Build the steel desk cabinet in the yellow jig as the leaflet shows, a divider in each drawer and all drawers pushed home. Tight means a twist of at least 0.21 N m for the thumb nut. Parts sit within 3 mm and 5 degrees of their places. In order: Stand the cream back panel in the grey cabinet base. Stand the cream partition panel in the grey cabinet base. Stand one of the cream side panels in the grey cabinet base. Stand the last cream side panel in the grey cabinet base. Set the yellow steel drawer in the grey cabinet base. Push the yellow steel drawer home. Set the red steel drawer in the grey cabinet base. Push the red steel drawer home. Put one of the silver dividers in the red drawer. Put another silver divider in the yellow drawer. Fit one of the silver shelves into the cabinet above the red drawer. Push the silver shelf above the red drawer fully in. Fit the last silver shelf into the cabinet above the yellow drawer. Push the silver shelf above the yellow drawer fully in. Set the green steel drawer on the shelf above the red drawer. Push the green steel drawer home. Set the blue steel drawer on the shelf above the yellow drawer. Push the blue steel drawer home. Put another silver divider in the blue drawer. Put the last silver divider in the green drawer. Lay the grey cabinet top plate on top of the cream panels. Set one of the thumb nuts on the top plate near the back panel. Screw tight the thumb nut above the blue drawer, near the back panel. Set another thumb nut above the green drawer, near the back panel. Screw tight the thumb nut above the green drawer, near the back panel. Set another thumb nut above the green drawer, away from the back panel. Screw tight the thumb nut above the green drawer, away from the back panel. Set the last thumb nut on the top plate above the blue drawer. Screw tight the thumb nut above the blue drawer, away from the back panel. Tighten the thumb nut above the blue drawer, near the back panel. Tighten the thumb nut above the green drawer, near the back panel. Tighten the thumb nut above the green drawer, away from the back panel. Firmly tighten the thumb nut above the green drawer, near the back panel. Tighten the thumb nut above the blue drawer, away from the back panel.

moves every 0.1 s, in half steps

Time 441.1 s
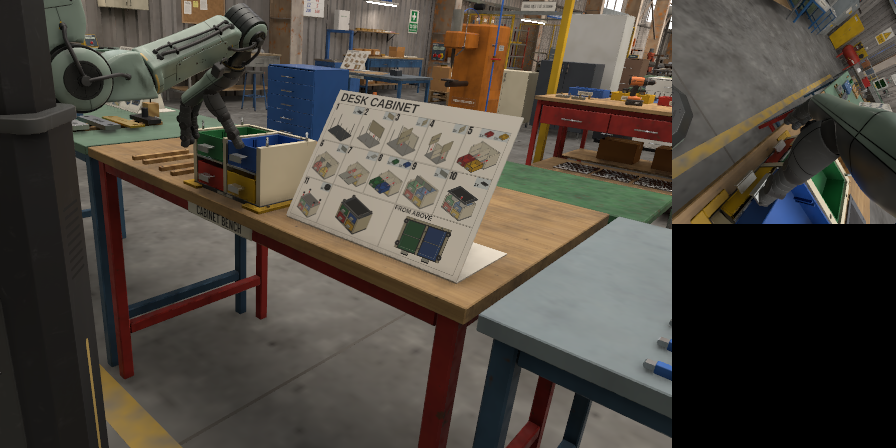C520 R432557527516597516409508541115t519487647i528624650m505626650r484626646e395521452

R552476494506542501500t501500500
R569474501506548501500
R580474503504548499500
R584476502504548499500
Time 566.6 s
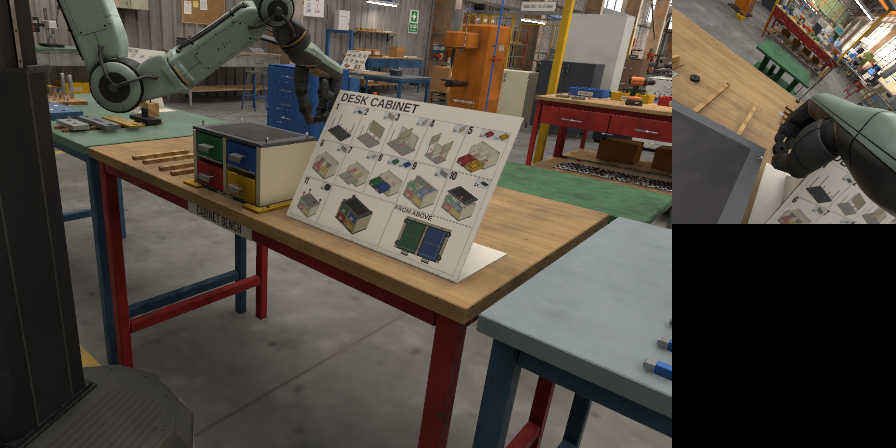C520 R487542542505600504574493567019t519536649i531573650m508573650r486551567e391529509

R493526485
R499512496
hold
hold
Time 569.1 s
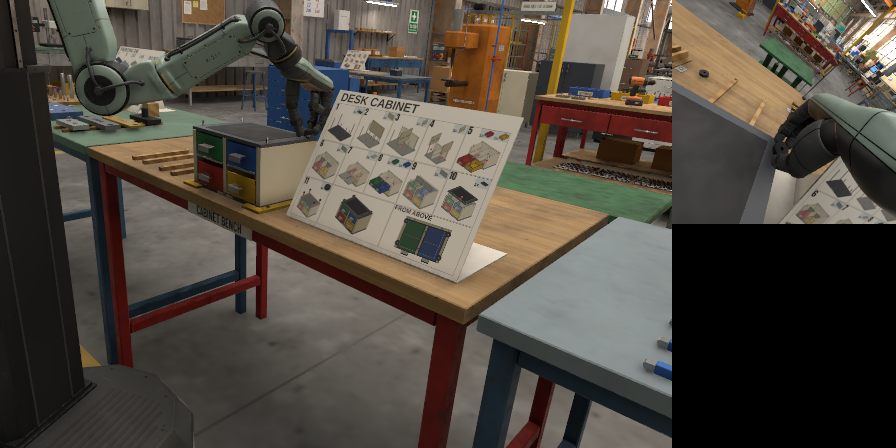C520 R483550544504600504574495567019t519536649i531573650m508573650r486551567e385530509

R498502502500528500500
R498502502500558500500
R498500502500568500500
R500500500500568498500
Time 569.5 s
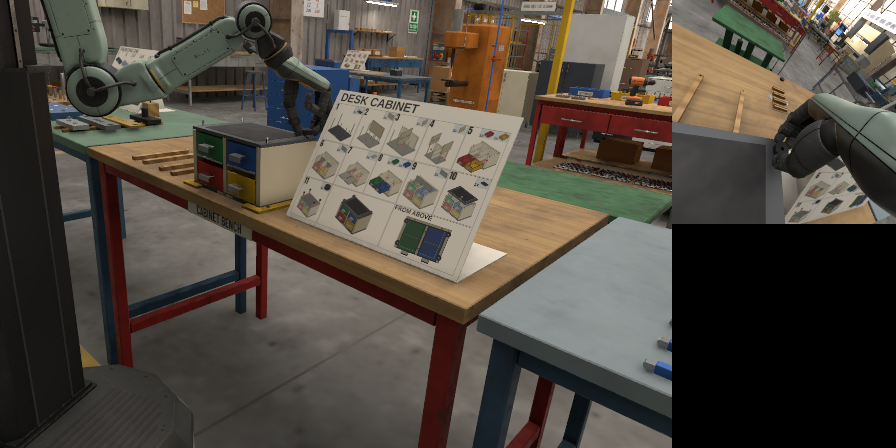C520 R483550544504600502595495532019t518536649i531573650m508574650r486551567e379532510

R500502500498566498500t505517496m499492497
R500500502498562500500t504514497i499492498m499494498
R500500502500540500500t501505499i500497499m500498499
R500500500500514498500t499500500i499500500m501500500
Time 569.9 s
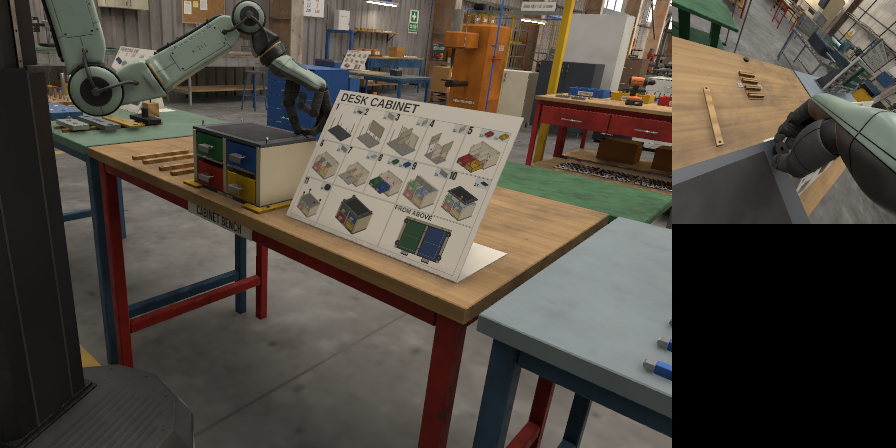C520 R483550544505600500600495496019t519535649i531573651m508574650r486551567e378532512

Rt499500500i500501500m501501500
Rt500500499i500501500m500501500
Rt500499500i500501500m500501500
Rt500498500i500503500m500503500
Rt501494499i499508499m500507499r500499503
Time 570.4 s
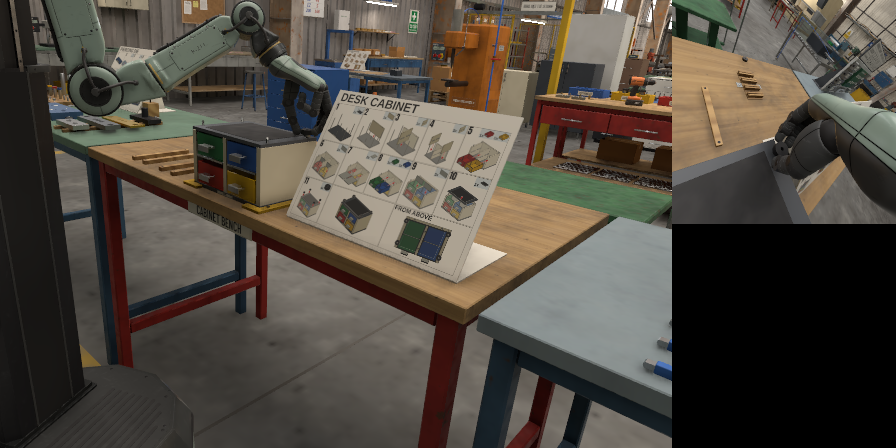C520 R483550544506600500600494496026t518532649i531577651m508577650r486551567e378532512

Rt501492499i500510499m500509499r501497507
R500500500t501491500i500510500m500510500r501498509
Rt501491500i500509500m500510501
Rt501495500i500506500r500500505
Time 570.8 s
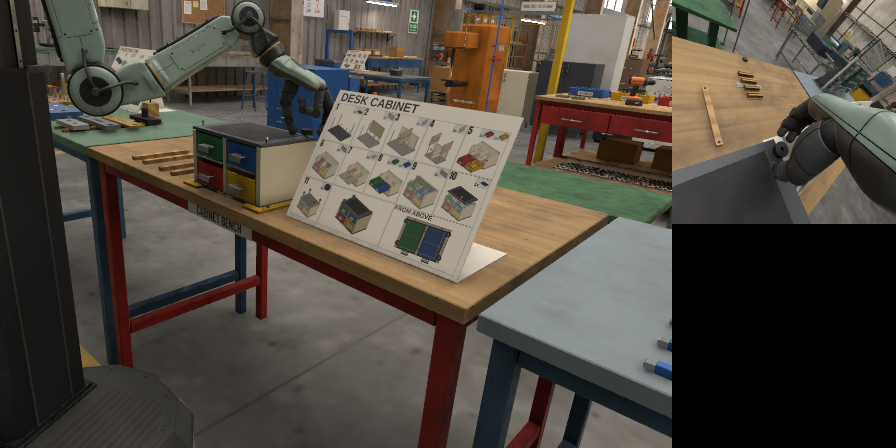C520 R483550544506600500600494496049t519522649i531590650m508590650r487549576e378532512

Rm500503500
Rr500500503
hold
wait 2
R508500498500500512500
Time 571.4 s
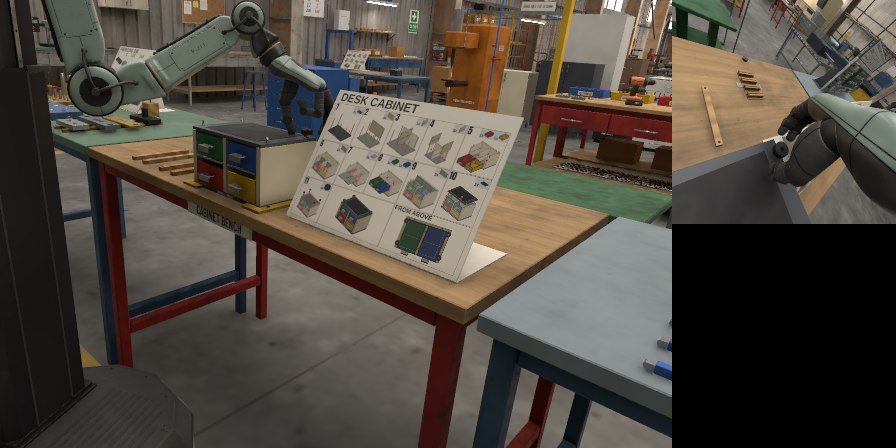C520 R483550544506600500600494496052t520520648i531591650m508592650r487549580e378532512

R509500502500500522500
R487500537501500516500
R463500560
R462498514
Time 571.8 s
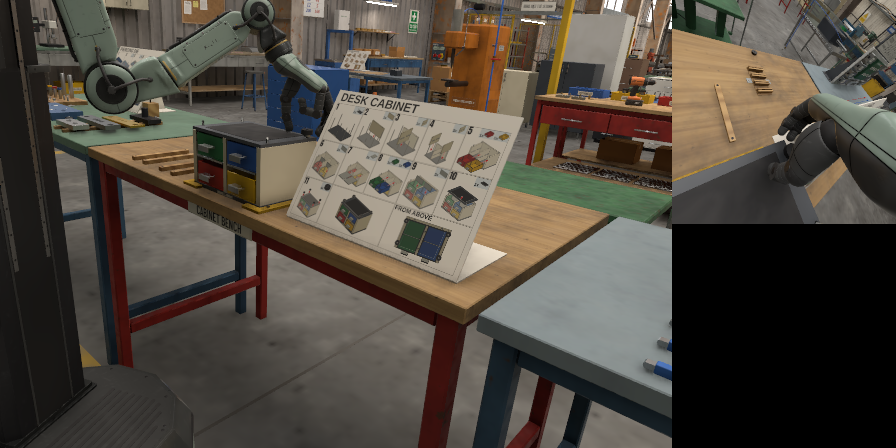C520 R480550551495600500600505495052t520521648i531592650m508592650r487549580e383531515

R476498448
R491500412500500502500
R503502412m498491499
R525502473m499494499
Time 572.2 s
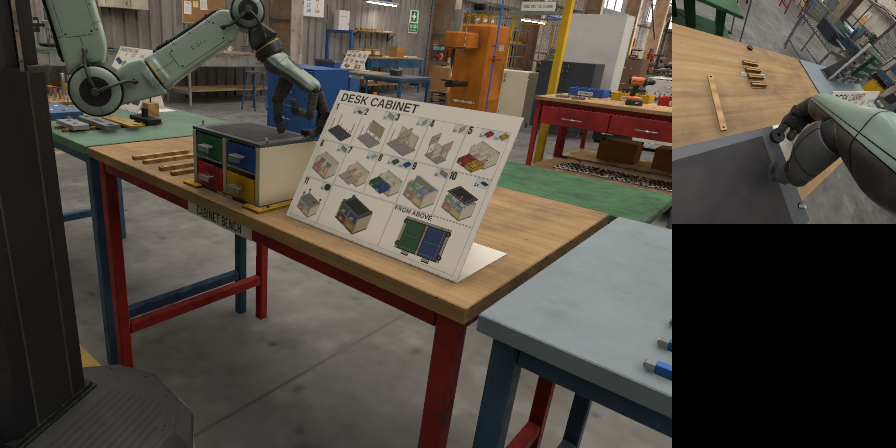C520 R478550538495600501600505496055t520520648i532596650m509592650r487549580e378532511

R542500547i499495500m500499500
R515500587i500499500
R474502585
R463500517
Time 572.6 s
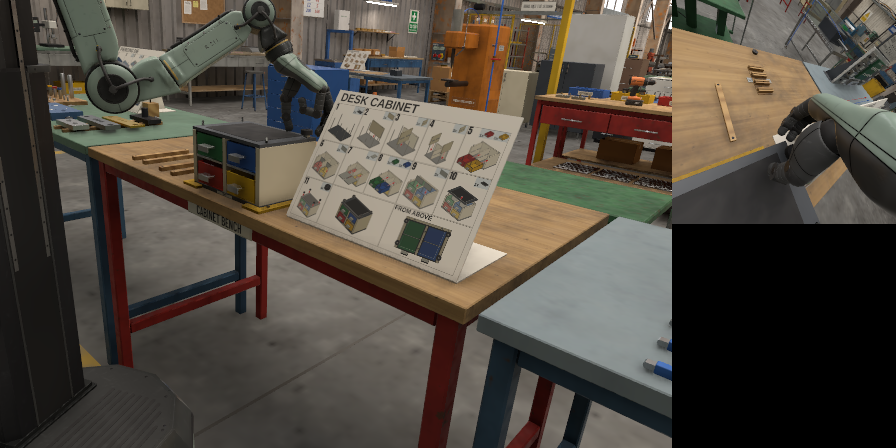C520 R480550552494600500600506496052t520520648i531591650m508591650r487549580e383530516

R474496442
R490498408
R503502412m497491498
R526504475
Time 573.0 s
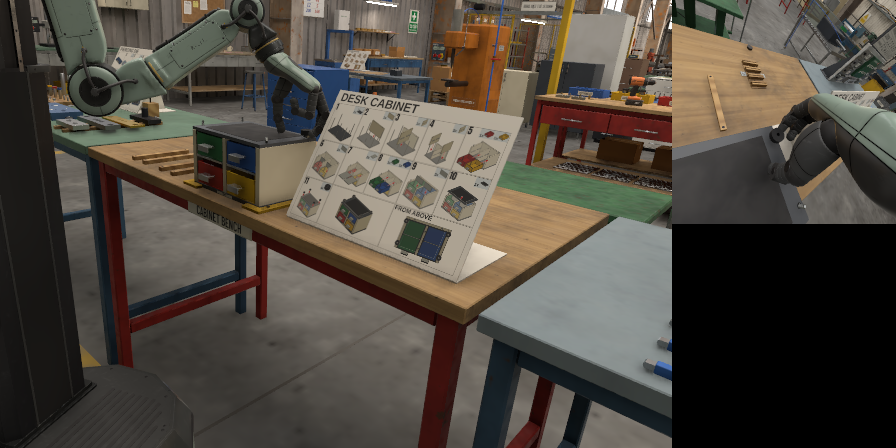C520 R478550537495600501600505496054t520521648i532596650m508592650r487549580e378532511

R542502549i499495499m500499500
R515498585i500499500
R473500581m500501500
R462500516
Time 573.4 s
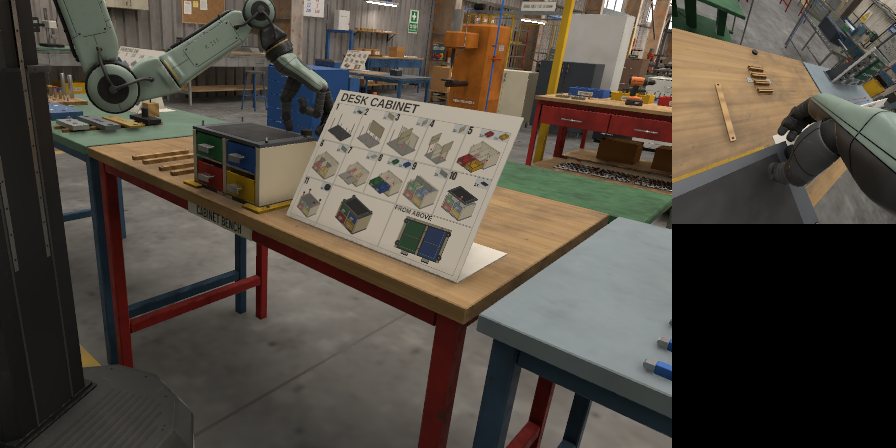C520 R482550550494600500600506496052t520520648i531591650m508591650r487549580e383530516

R475498444
R493498410
R503502412m498491499
R525502473
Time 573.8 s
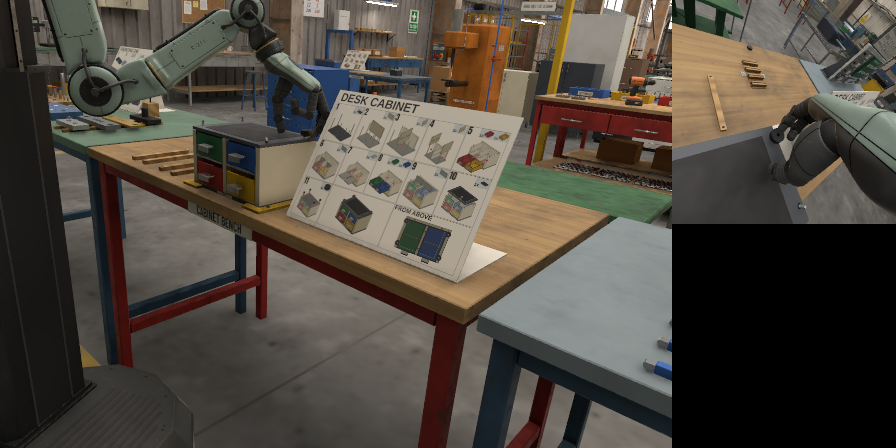C520 R478550538495600501600505496055t520521648i532595650m508593650r487549580e378532511

R542500547i498495499m500499500
R515500585i499499500
R473500583
R462500516
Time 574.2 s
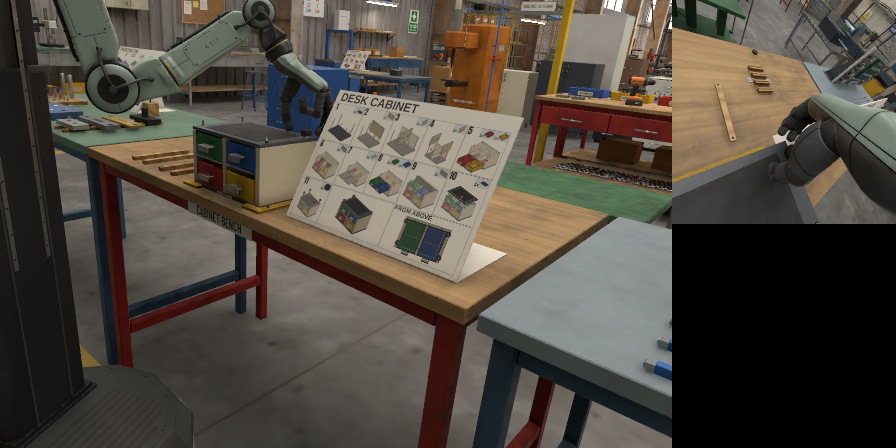C520 R480550552494600500600506496052t520521648i530591650m508591650r487549580e383530516

R475498444
R491498410
R503502412m498491499
R525504473m500494499
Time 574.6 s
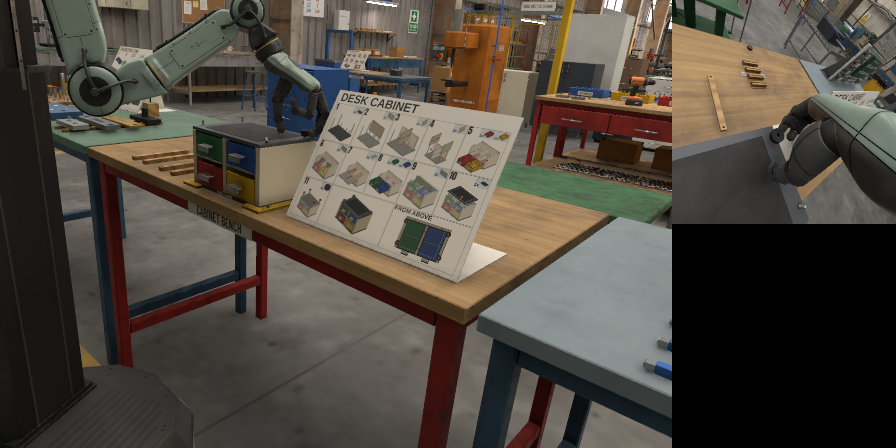C520 R478550538495600501600505496055t520521648i531595650m508592650r487549580e378532511

R542502547i499495499m500499500
R515498585i500499500
R473500581
R464500515
